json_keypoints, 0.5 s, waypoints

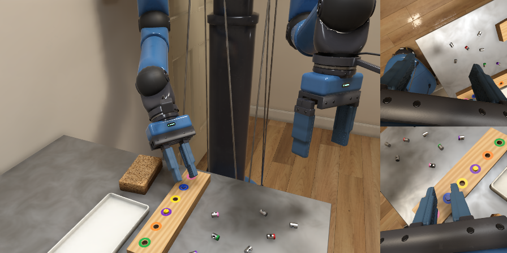R 497 -12 54, 54 47 -70, 65 -76 0, 26. L 501 242 171, 17 0 -99, 69 -71 12, 94. Camera 995 141 464, -84 -23 -49, -25 97 -3
{"right": {"points": [432.4, -68.3, 138.6, 482.2, 5.0, 54.5, 512.0, -29.5, 54.4]}, "left": {"points": [480.5, 241.5, 288.8, 540.3, 200.9, 177.3, 461.6, 282.2, 163.7]}}

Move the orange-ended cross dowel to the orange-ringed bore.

{"right": {"points": [395.2, -70.7, 134.2, 447.8, 9.5, 58.5, 478.8, -23.9, 58.5]}, "left": {"points": [479.6, 241.3, 289.4, 539.6, 200.7, 178.0, 460.8, 282.0, 164.3]}}
